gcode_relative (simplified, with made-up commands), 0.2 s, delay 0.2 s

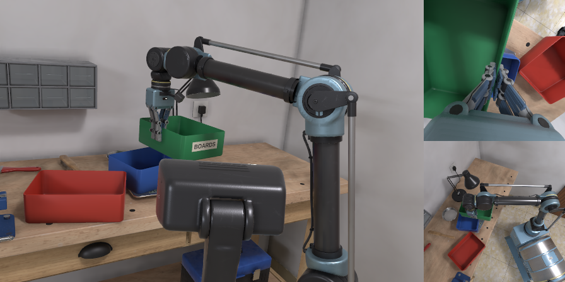R 467 598 214, 0 0 -100, -85 53 0, 3. Camera -620 128 540, 93 24 -27, 27 -96 9

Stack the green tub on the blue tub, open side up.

G91 G1 X-7.5 Y35.6 Z-3.6 A-0.1 B-0.1 C1.0 S0.4
